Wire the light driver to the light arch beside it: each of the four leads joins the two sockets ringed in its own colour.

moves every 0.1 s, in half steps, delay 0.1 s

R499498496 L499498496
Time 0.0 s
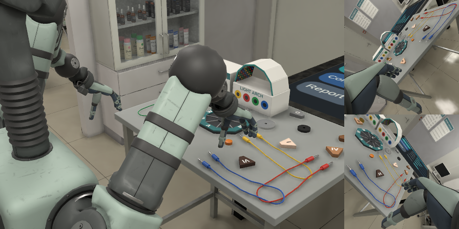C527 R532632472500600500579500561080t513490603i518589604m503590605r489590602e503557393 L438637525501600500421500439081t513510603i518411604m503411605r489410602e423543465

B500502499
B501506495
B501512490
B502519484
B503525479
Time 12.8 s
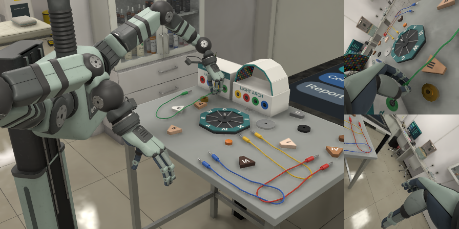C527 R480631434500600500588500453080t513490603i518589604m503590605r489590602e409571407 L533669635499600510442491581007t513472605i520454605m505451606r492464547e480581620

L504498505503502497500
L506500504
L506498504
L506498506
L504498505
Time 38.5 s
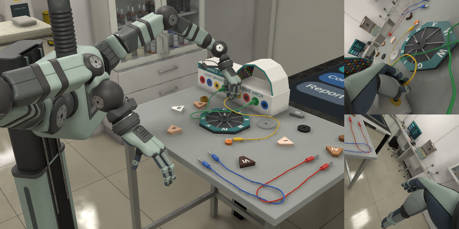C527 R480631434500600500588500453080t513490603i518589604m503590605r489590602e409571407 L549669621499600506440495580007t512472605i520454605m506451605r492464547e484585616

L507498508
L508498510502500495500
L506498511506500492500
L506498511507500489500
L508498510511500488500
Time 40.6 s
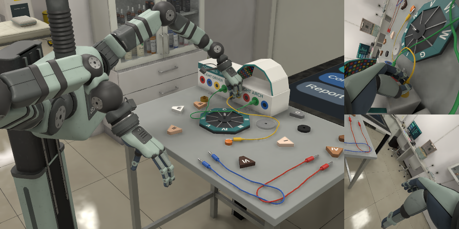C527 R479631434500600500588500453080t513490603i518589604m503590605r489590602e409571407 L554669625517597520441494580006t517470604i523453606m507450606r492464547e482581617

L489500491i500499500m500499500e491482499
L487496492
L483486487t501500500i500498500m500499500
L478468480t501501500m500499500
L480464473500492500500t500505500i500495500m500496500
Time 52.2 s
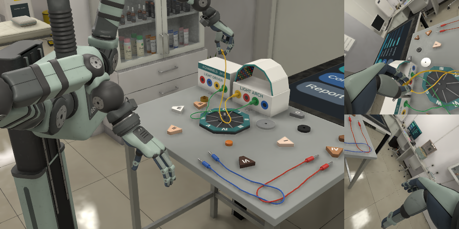C527 R480632434500600500588500453080t513490603i518589604m503590605r489590602e409571407 L536613598492600501401492494007t513472605i520453606m505450606r492464547e449538581

L446516576499538503500e505504526
L444524572499538503500e516508528
L442532566501538502500e526512525
L449540562501538502500e541520532
L462548562501538502500e557532544
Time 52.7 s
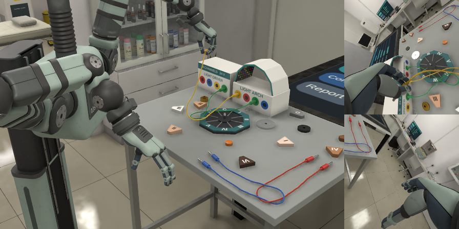C527 R480631434500600500588500453080t513490603i518589604m503590605r489590602e409571407 L521619616491600504405491528007t513472605i520453606m505450606r492464547e451540586

L477558563499538503500e566544556
L489568561499538503500e558550569
L501574552500538500500
L509576545500538500500t501489497i499505498
L516578539501538502500t501488496i499506498m500507497
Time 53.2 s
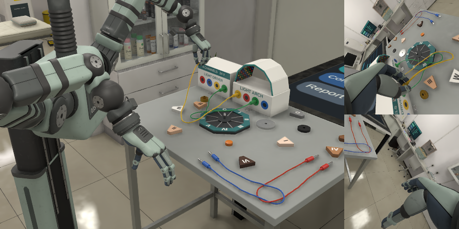C527 R480631434500600500588500453080t513490603i518589604m503590605r489590602e409571407 L518636632492599507421490560007t513472605i520453606m505450606r492464547e465551602

L519578536502536499500t501487496
L519580536502532499500
L519580536500524500500
L517576530500514500500i498506498
L517568524
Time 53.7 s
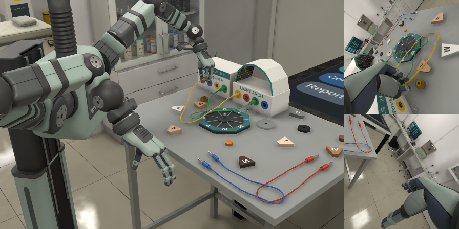C527 R480631434500600500588500453080t513490603i518589604m503590605r489590602e409571407 L523658642494599509441489580007t513471605i520454605m505450606r492464547e474572620

L512550515
L506534506t501490497i499504498m500506497
L504518501
L502508499
Lm499506498
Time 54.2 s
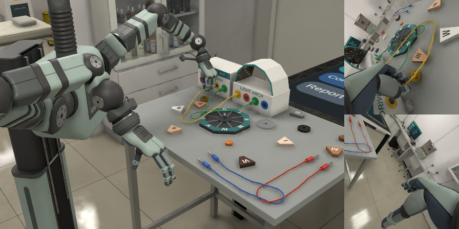C527 R480631434500600500588500453080t513490603i518589604m503590605r489590602e409571407 L526669645494599509442489580007t513472605i520453605m506450606r492464547e476584626

hold
hold
hold
hold
L499498496
L498496494
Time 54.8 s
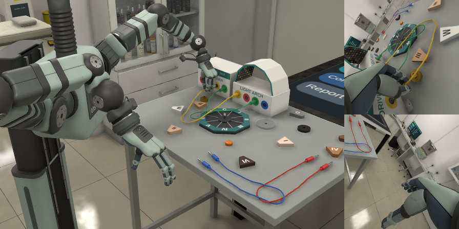C527 R480631434500600500588500453080t513490603i518589604m503590605r489590602e409571407 L526669645494599509441489580007t513472605i520453605m505450606r492464547e476584626

hold
hold
hold
L497498497501502497500
L499496496504504494500
L499494496506506492500
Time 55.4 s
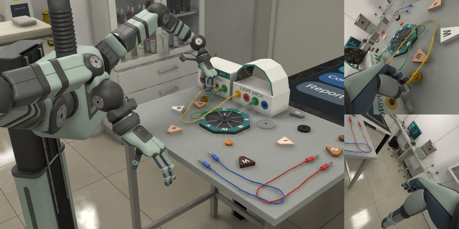C527 R480631434500600500588500453080t513490603i518589604m503590605r489590602e409571407 L526669645495599510442489581007t513472605i520453605m505450606r492464547e476583625

L502496499
L503498503501502497500
L504498505
L506498506
L497498499t500488496i499506498m500507497
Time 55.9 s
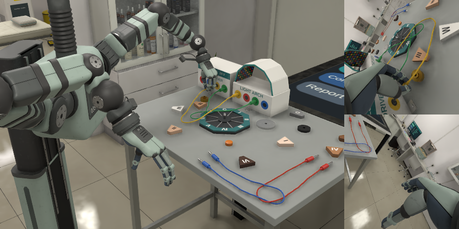C527 R480631434500600500588500453080t513490603i518589604m503590605r489590602e409571407 L527669645499599512444489582008t514472605i520453605m505450606r492464547e477583624

Lt499487496
hold
Lm499507497
hold
L497498499
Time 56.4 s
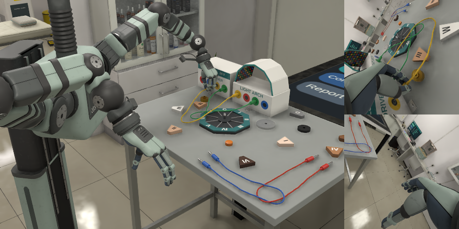C527 R480631434500600500588500453080t513490603i518589604m503590605r489590602e409571407 L527669645499599512444489582007t514472605i520454605m506450606r492464547e477582624

Lt500489496
Lt500490497i499505499m500506498
L497498497
L492498494
L491498492
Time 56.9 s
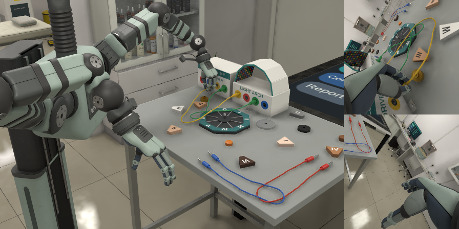C527 R480631434500600500588500453080t513490603i518589604m503590605r489590602e409571407 L527669645499599512444489582008t514472605i520454606m505450606r492464547e477582624

L493502492
L496504493
hold
L497500497
hold
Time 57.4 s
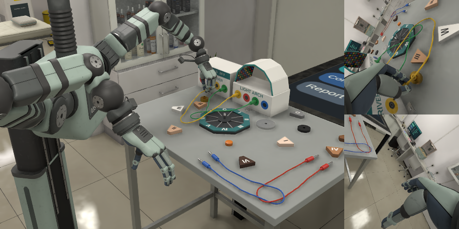C527 R480631434500600500588500453080t513490603i518589604m503590605r489590602e409571407 L526670643499599512444489582008t514472605i520454606m506450606r492464547e478582623

hold
hold
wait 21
L500498500
L504498501499494503500
L508500504496490506500
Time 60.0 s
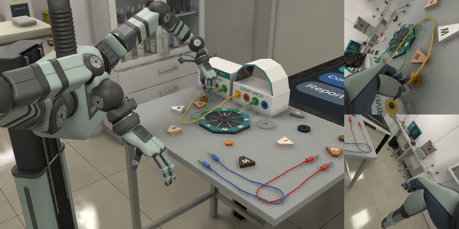C527 R480631434500600500588500453080t513490603i518589604m503590605r489590602e409571407 L526670643499599512444489582007t514472605i520454606m506450606r492464547e478582623

L506500506495492504500
L506498506
L506496504500498500500
L506496504
L497498499t499488497i499506498m499507497
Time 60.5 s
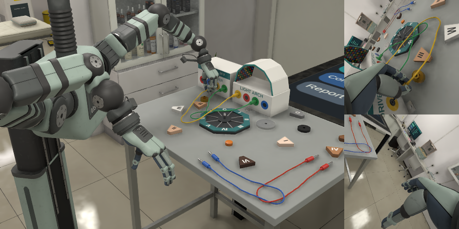C527 R480631434500600500588500453080t513490603i518589604m503590605r489590602e409571407 L528670644495599509440490579008t514472605i520454606m506450606r492464547e477584625

Lt499487496
hold
hold
hold
hold
